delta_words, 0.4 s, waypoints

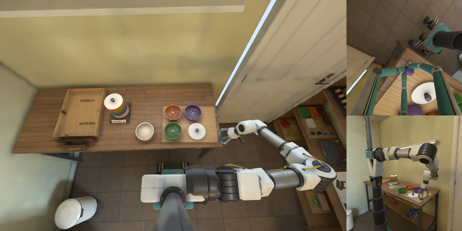R 378 1112 307, -20 98 3, -98 -20 -9, 12, tips 0 -2 198, 17 9 199, -14 8 199. Base. Camera 1166, -1 91 41, 100 1 0

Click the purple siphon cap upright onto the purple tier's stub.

R left 35 up 10 away 30 tipaway 10 ccw 16 tipleft 4 close 12t500507497i486495496m513494495 B500500500
